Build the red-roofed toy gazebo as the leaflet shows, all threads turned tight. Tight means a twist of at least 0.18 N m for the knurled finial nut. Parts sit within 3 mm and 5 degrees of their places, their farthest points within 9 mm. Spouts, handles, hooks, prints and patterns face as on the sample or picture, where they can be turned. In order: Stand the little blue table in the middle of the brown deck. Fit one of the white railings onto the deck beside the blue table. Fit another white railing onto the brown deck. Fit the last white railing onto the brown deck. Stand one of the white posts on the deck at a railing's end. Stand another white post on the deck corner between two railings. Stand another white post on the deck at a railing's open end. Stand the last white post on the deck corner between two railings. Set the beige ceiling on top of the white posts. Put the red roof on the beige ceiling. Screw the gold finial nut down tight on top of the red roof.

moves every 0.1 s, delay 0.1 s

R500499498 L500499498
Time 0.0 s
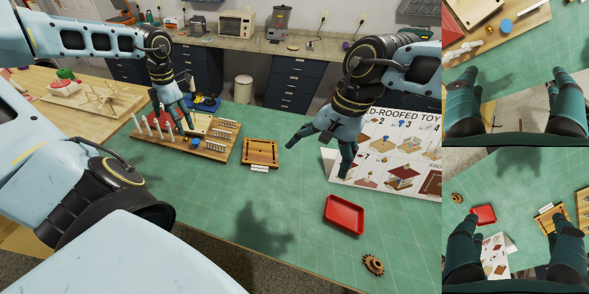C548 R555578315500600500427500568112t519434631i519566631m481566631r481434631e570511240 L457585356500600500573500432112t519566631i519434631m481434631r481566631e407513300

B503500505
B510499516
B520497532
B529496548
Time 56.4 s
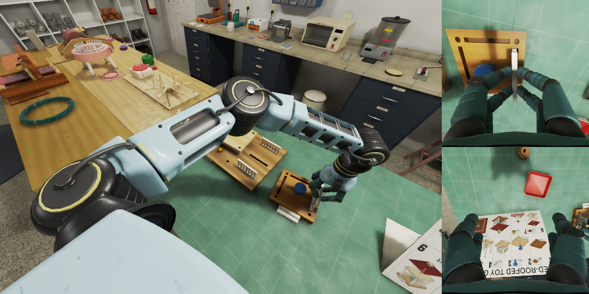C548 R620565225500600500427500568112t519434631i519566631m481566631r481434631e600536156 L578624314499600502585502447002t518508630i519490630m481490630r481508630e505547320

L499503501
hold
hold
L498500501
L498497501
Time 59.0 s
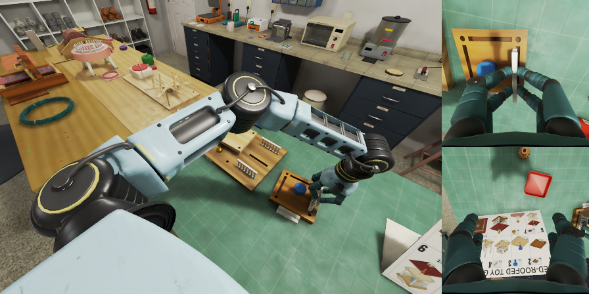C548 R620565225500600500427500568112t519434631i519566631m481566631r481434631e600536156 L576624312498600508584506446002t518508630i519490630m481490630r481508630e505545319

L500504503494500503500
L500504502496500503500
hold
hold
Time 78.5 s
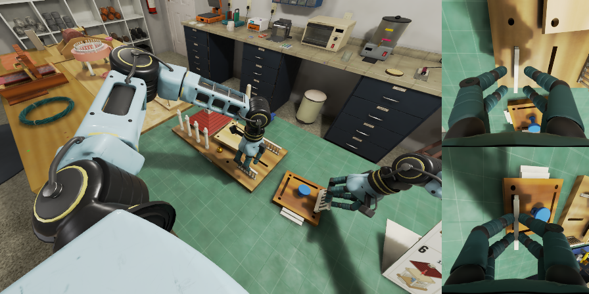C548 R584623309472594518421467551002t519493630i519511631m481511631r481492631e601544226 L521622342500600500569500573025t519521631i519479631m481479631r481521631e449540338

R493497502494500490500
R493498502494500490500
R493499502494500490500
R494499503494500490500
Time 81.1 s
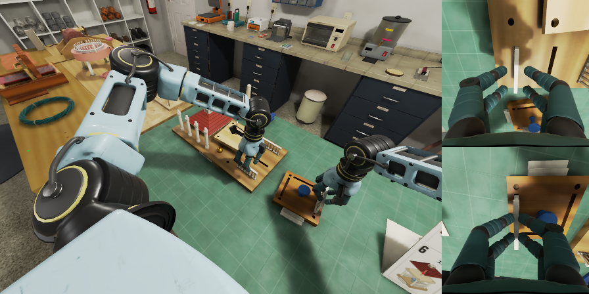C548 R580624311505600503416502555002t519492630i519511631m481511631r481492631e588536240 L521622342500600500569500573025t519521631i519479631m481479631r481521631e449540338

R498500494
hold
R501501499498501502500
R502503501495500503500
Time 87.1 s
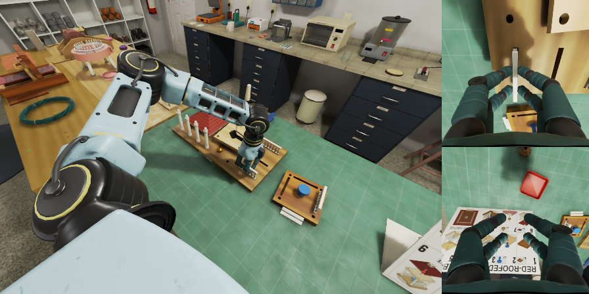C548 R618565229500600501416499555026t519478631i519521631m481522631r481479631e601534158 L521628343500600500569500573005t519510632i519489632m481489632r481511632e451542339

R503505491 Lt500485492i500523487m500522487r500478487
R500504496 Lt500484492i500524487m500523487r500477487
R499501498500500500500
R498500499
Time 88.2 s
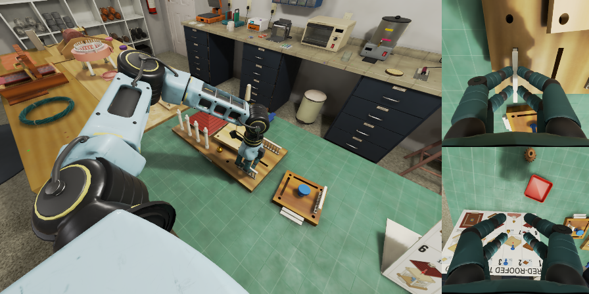C548 R620565225500600500416500555026t519478631i519521631m481522631r481479631e600537155 L521628343500600500569500573002t519509630i519490631m481491631r481509631e451542339

hold
L499491500
L500481500
L503472499
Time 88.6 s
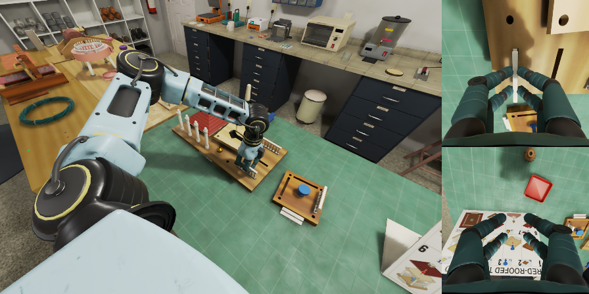C548 R619565225500600500416500555026t519478631i519521631m481522631r481479631e600537155 L521627343500600500569500573002t519509630i519490631m481491631r481509631e450542339

L509470497500499500500
L525474493500497500500
L542481490500496500500
R500500500 L554486488500495500500
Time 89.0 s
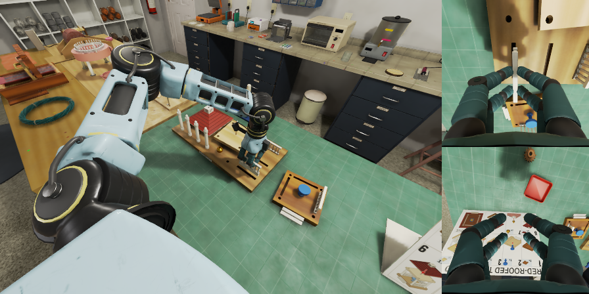C548 R619565225500600500416500555026t519478631i519521631m481522631r481479631e601537155 L524618342500600500568500574002t519509630i519490631m481491631r481509631e451539338

L559489486500495500500e559494493
L560489486500495500500
L560489485500495499500
L559489486500494499500
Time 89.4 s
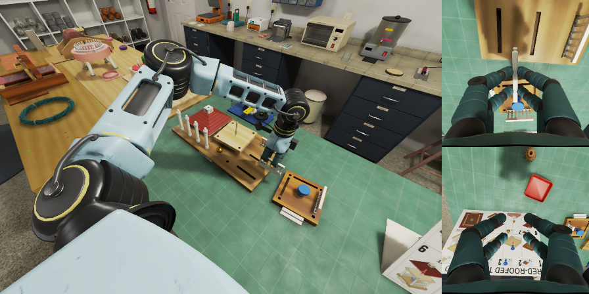C548 R619565225500600500416500555026t519478631i519521631m481522631r481479631e600537155 L543614338499600500563500577002t519509630i519490631m481491631r481509631e470537337

L559489486500494499500
L557490487500494499500
L553492488500495499500
L539503491
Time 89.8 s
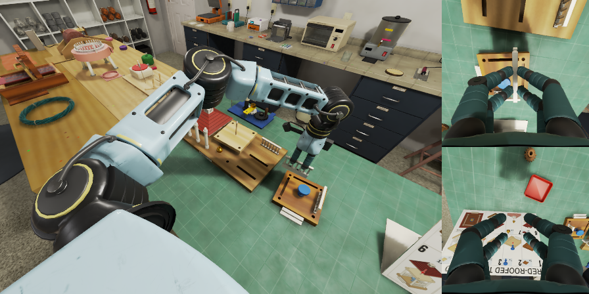C548 R619565225500600500416500555026t519478631i519521631m481522631r481479631e600537155 L564610334499600500558501582002t519509630i519490631m481491631r481509631e490538330

L524514494501498499500
L510524498
L502528500
L499526501
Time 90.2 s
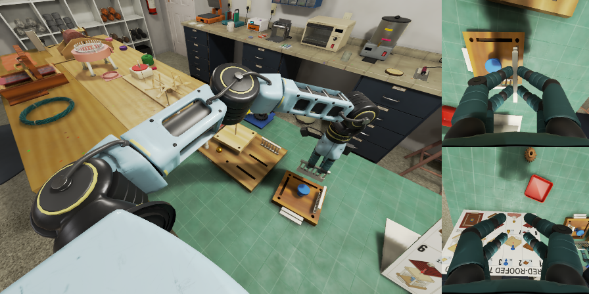C548 R619565225500600500416500555026t519478631i519521631m481522631r481479631e600537156 L575613332499600500555501583002t519509630i519490631m481491631r481509631e500543323

L499521500
L499513499
hold
L498501500
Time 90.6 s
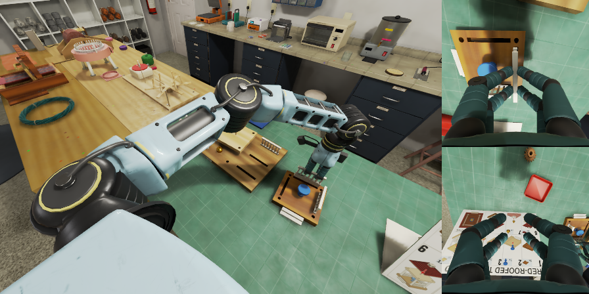C548 R619565225500600500416500555026t519478631i519521631m481522631r481479631e600537155 L575621331499600500555500583002t519509630i519490631m481491631r481509631e502547322

hold
hold
hold
hold
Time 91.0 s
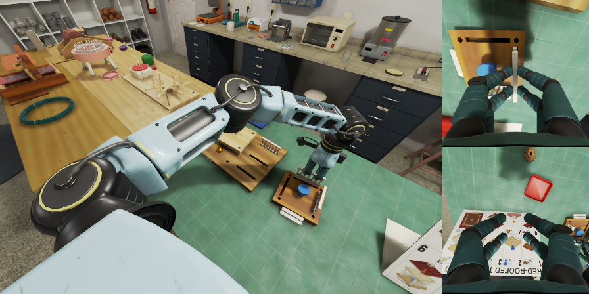C548 R619565225500600500416500555026t519478631i519521631m481522631r481479631e600537155 L575622332500600500555500583002t519509630i519490631m481491631r481509631e501548322

L499501500501500501500
L500502500501501503500
L500505500502501503500
L500506499501501503500t500486493i500523488m500523487r500478487
hold
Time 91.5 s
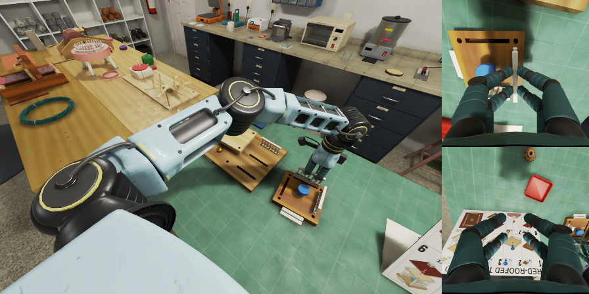C548 R619565225500600500416500555026t519478631i519521631m481522631r481479631e600537155 L576623332497600501556501583002t519509630i519490631m481491631r481509631e503549320

L499502499
L500500498
L502500497
hold
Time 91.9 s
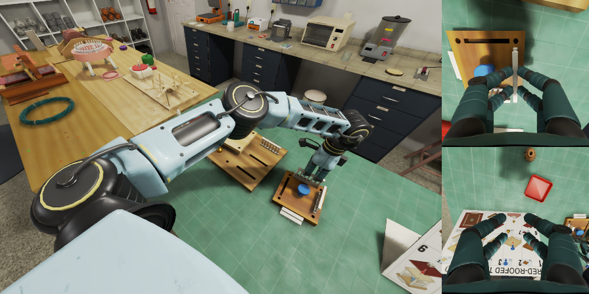C548 R619565225500600500416500555026t519478631i519521631m481522631r481479631e600537155 L576624331495600502556501583002t519509630i519490631m481491631r481509631e505550319

hold
L498501500499501497500
L496502501497500494500
L495502502496500494500
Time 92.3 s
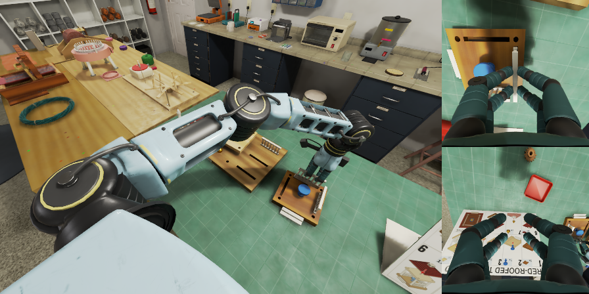C548 R619565225500600500416500555026t519478631i519521631m481522631r481479631e600537156 L577624331496600502556501583002t519509630i519490631m481491631r481509631e505550319

L495502502
L497502501498500498500
hold
hold
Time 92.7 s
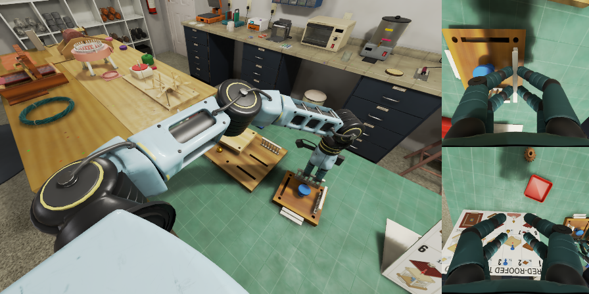C548 R619565225500600500416500555026t519478631i519521631m481522631r481479631e600537155 L576625332501600498556501583002t519509630i519490631m481491631r481509630e502550322

hold
Lt500483491i500527484m500528483r500473483
L499503500t500474484i500539471m500539469r500462470
L499505499t500472481i500541466m500541464r500460465
L498507499i500541466r500460465
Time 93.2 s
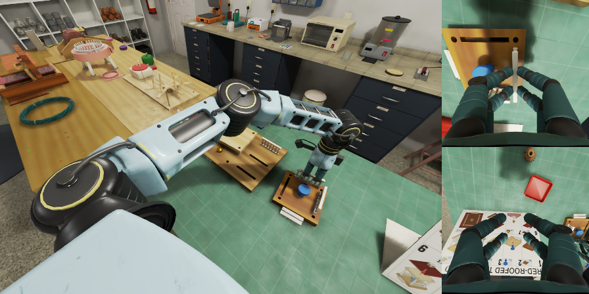C548 R619565225500600500416500555026t519478631i519521631m481522631r481479631e600537156 L576625332501600498556501583001t519508630i519491631m481491631r481509630e502550322

L498508499
L499508500
L499509500
L499508500
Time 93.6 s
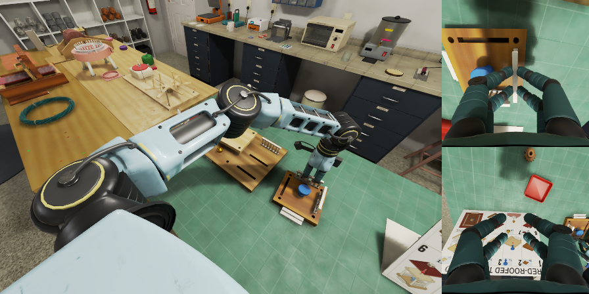C548 R619565225500600500416500555026t519478631i519521631m481522631r481479631e600537156 L576628332502600498556501583001t519508630i519491630m481491630r481508630e502551322

L498508500
L498508500
hold
hold
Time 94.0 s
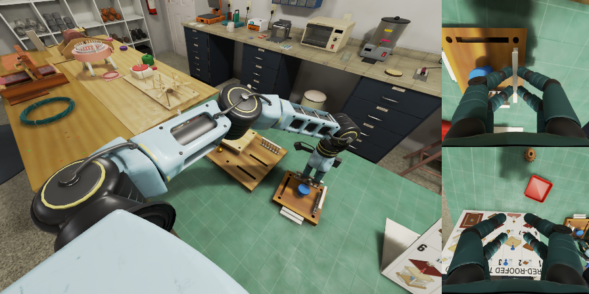C548 R619565225500600500416500555026t519478631i519521631m481522631r481479631e600537156 L576628332502600498556501583001t519508630i519491630m481491630r481508630e503552322

L498504500t500472481i500541466m500541466r500460467
L498500500t500478487i500534476m500533476r500467477
Lt500492496i500513494m500513494r500488494
L498500500t500501500i500499500m500499500r500501500
Lt500503500i500497500m500497500r500503500
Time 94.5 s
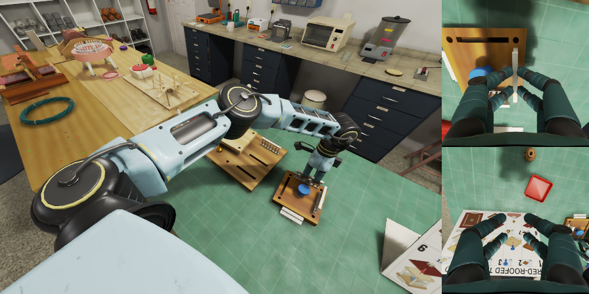C548 R619565225500600500416500555026t519478631i519521631m481522631r481479631e600537156 L576628332501600498556501583001t519508630i519491630m481491631r481509630e502552322

Lt500505500i500495500m500495500r500505500
Lt500511501i500490500m500489500r500510500
Lt500511501r500510500
Lt500507501m500493500r500507500
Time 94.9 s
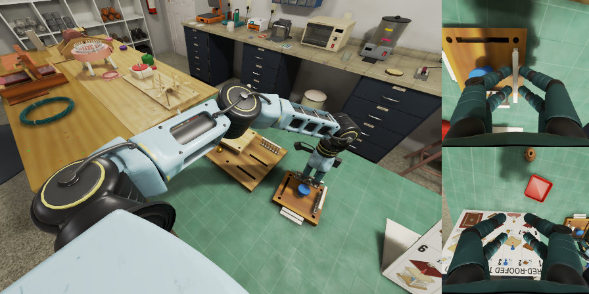C548 R619565225500600500416500555026t519478631i519521631m481522631r481479631e600537156 L576628332501600498556501583013t519514630i519485631m481486631r481514630e502552322

hold
hold
L498497500
L498489500
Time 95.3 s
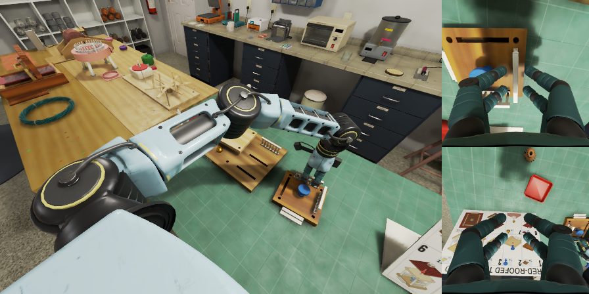C548 R619565225500600500416500555026t519478631i519521631m481522631r481479631e600537156 L576628332501600498556501583026t519521631i519479631m481479631r481521631e502552322

L497481502
L490477513501502500500
L482479526501503500500
L473485541501504500500
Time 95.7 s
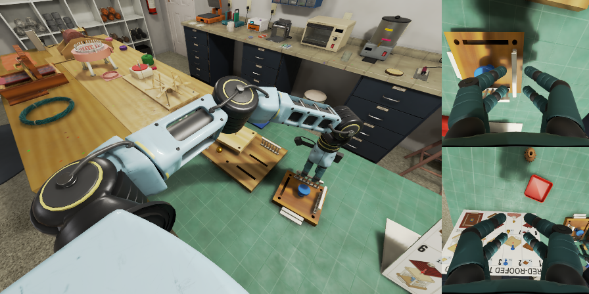C548 R619565225500600500416500555026t519478631i519521631m481522631r481479631e600537156 L574622334502600499557500582026t519521631i519479631m481479631r481521631e500549323

L467491550500505501500
L464495555500506501500
L464496556501506501500
L464496555501506501500
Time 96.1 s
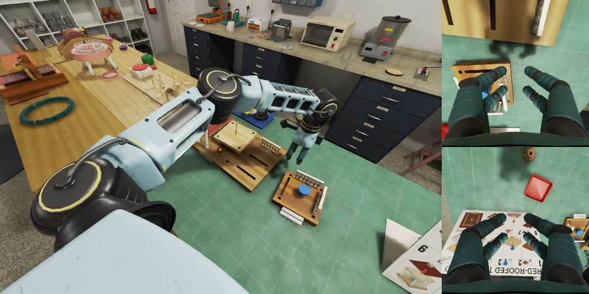C548 R619565225500600500416500555026t519478631i519521631m481522631r481479631e600537155 L564619351501600499562501579026t519521631i519479631m481479631r481521631e493547329

L465496553501506501500
L469498547501505500500
L474501539501504500500
L482506526
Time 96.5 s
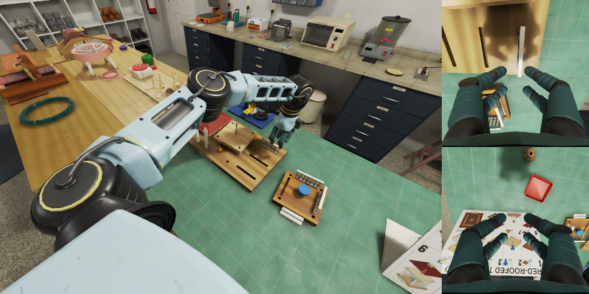C548 R619565225500600500416500555026t519478631i519521631m481522631r481479631e600537155 L553618368500600499567500574026t519521631i519479631m481479631r481521631e487548332

L489510515
L495509506501501500500
hold
hold
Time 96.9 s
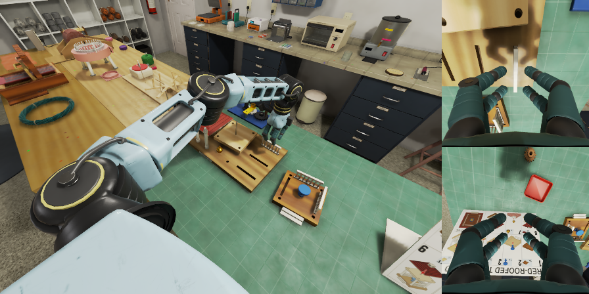C548 R619565225500600500416500555026t519478631i519521631m481522631r481479631e600537155 L549621374500600500568500573026t519521631i519479631m481479631r481521631e486551332

hold
hold
hold
L498499499
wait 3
L498507499
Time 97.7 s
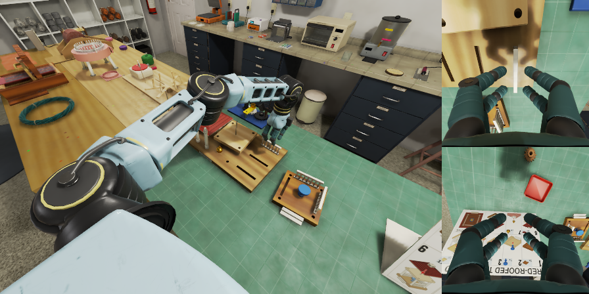C548 R619565225500600500416500555026t519478631i519521631m481522631r481479631e600537155 L549621374500600500569500573026t519521631i519479631m481479631r481521631e486551333

L497515499
L497519499
L498517499
L498510499
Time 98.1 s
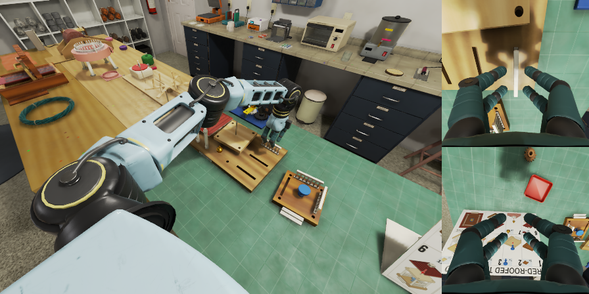C548 R619565225500600500416500555026t519478631i519521631m481522631r481479631e600537155 L549625374500600500569500573026t519521631i519479631m481479631r481521631e486553332

hold
hold
Lt500495500i500504500m500504500r500496500
L499500499
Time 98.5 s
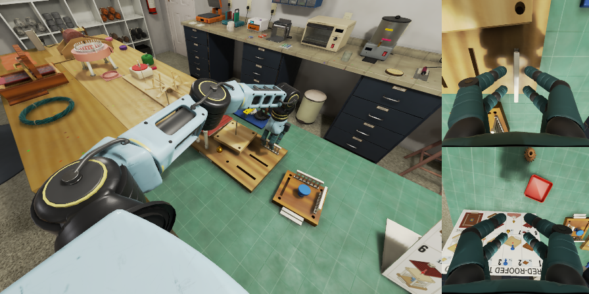C548 R619565225500600500416500555026t519478631i519521631m481522631r481479631e600537155 L549628374500600500569500573026t519521631i519479631m481479631r481521631e487554332

Lt500495500i500504500m500504500
Lt500495500i500504500m500504500r500496500
Lt500495500i500504500m500504500
Lt500495500i500504500m500504500r500496500
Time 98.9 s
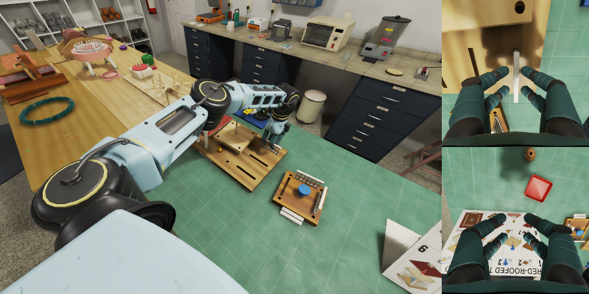C548 R619565225500600500416500555026t519478631i519521631m481522631r481479631e600537155 L549628374500600500569500573016t519516631i519483631m481483631r481517631e487554332

Lt500495500i500504500m500504500r500496500
Lt500495500i500504500m500504500
Lt500495500i500504500m500504500r500496500
Lt500499500i500499500m500504500r500496501
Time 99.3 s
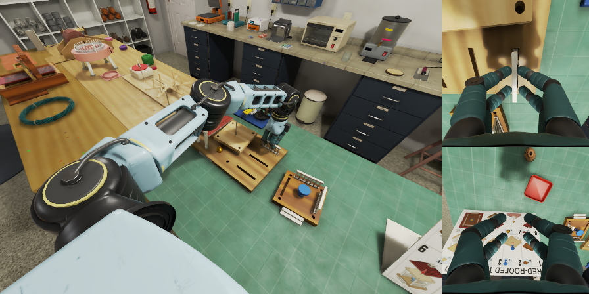C548 R619565225500600500416500555026t519478631i519521631m481522631r481479631e600537155 L549628374500600500569500573006t519510631i519487631m481487631r481513630e487554332

Li500499500m500499500
Lt500500499m500499500r500496500
Lt500495498i500506498m500506498r500496498
Lt500489495i500515494m500516493r500487493
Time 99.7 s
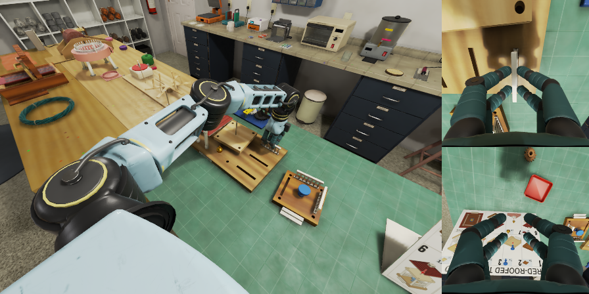C548 R619565225500600500416500555026t519478631i519521631m481522631r481479631e600537155 L549628374500600500569500573007t519509631i519486631m481487631r481510631e487554332

Lt500484492i500523489m500524488r500480488
Lt500484492i500524488m500524487r500478487
L498499499i500523488r500479488
hold
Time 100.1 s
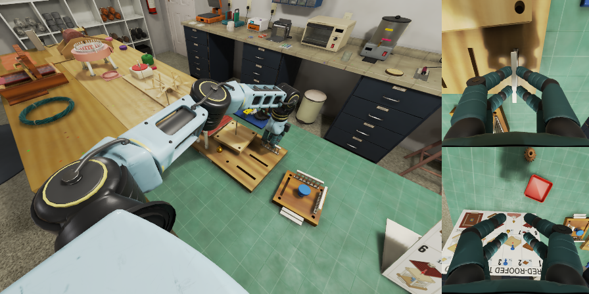C548 R619565225500600500416500555026t519478631i519521631m481522631r481479631e600537155 L549628374500600500569500573002t519507630i519489631m481489631r481508630e487554332

hold
L498489499
L498479499
L499471496500502500500
L499470491500506500500e496481503
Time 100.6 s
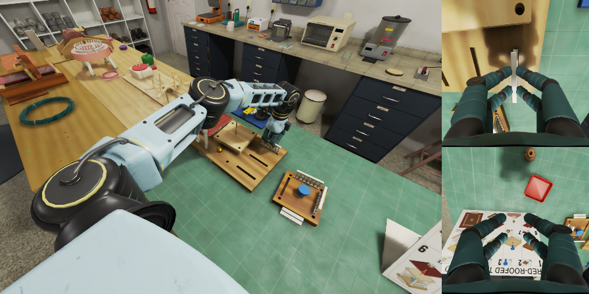C548 R619565225500600500416500555026t519478631i519521631m481522631r481479631e600537155 L549625374500600500569500573002t519507630i519489631m481489631r481508630e486553332

L500476484500513500500
L501485478500519500500
L502491474499523500500
L502493472499524500500
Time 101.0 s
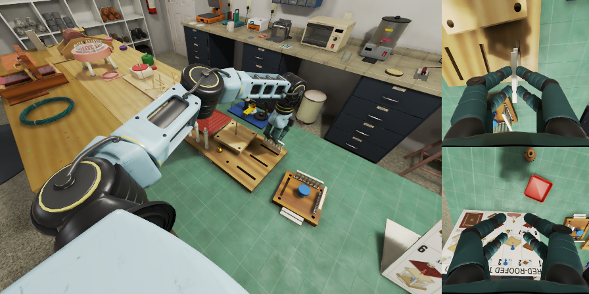C548 R619566225500600500416500555026t519478631i519521631m481522631r481479631e600537155 L550617369500600501577499563002t519507630i519489631m481489631r481508630e483547334

L502494472499524500500
L502494472500524500500
L502494472500524500500
L502494472500524500500
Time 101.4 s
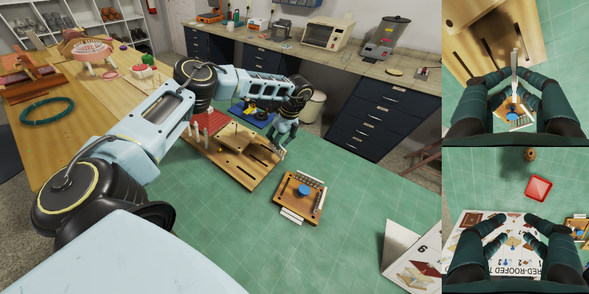C548 R619566225500600500416500555026t519478631i519521631m481522631r481479631e600537155 L551615360500600500592500539002t519507630i519489631m481489631r481508630e480544335

L502493472500524500500
L502494472499524500500
L502494472499524500500
L502494472499524500500r500480489
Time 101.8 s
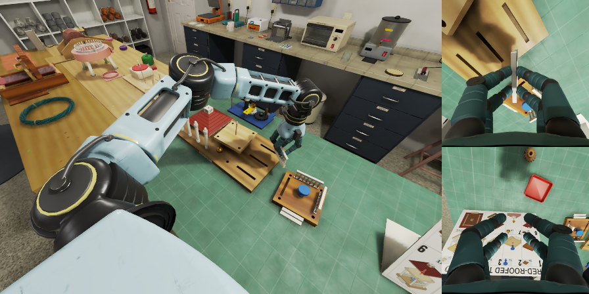C548 R619566225500600500416500555026t519478631i519521631m481522631r481479631e600537155 L552613350500600501599500511002t519507630i519489631m481489631r481508630e478542335

L502494472500524500500
L502494472500524500500
L501494473500524500500
L501494473499524500500e506493497
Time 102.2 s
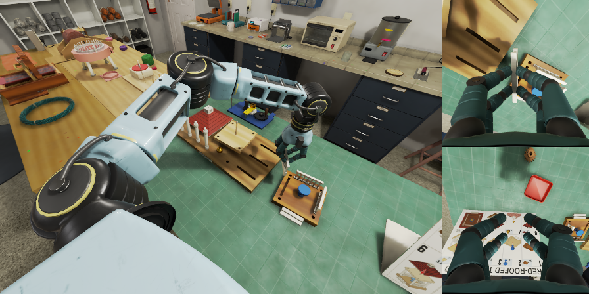C548 R619566225500600500416500555026t519478631i519521631m481522631r481479631e600537155 L554611341500600501598500482002t519507630i519489631m481489631r481508630e478541335

L502494473499524500500e505494497
L502495474500523500500
L501502478500519500500
L500512484500514500500
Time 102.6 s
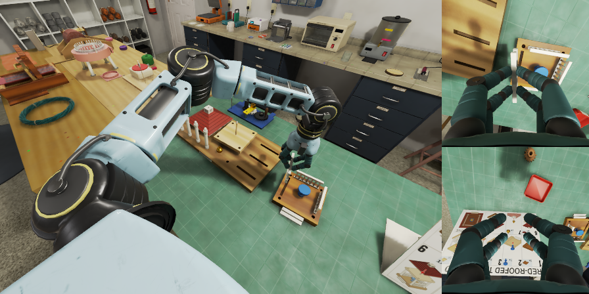C548 R619565225500600500416500555026t519478631i519521631m481522631r481479631e600537155 L555609332500600500589500455002t519507630i519489631m481489631r481508630e479539334

L499523491
L499529496
L499529499499501500500
L499524500
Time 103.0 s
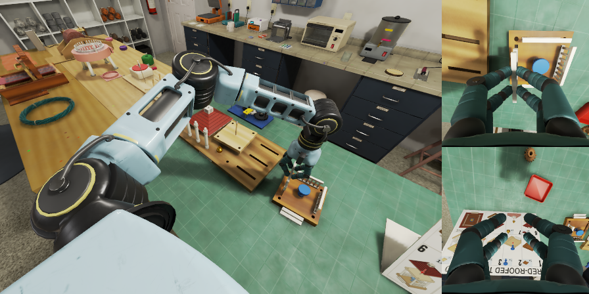C548 R619565225500600500416500555026t519478631i519521631m481522631r481479631e600537156 L555616328500600500583500444002t519507630i519489631m481489631r481508630e481541334

L498515500
hold
hold
hold
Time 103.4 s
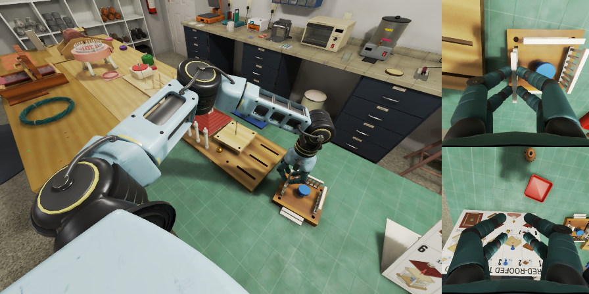C548 R619566225500600500416500555026t519478631i519521631m481522631r481479631e600537155 L555622327500600500583500444002t519507630i519489631m481489631r481508630e482545334

Li500524487r500481490
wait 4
L500500501500501501500
L501501501500501503500
L501501500500501504500
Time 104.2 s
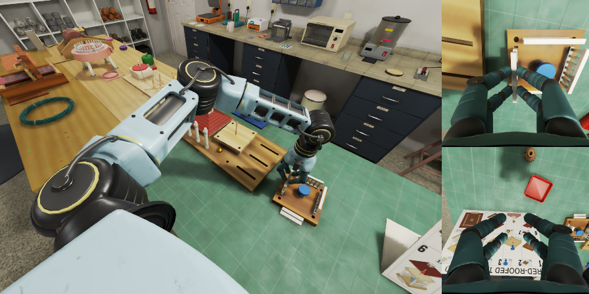C548 R619565225500600500416500555026t519478631i519521631m481522631r481479631e600537155 L555622328499600500582500443002t519507630i519489631m481490631r481508630e482545334

L502501500499501505500
L501503500499501504500
L500505500499501503500
L499504500
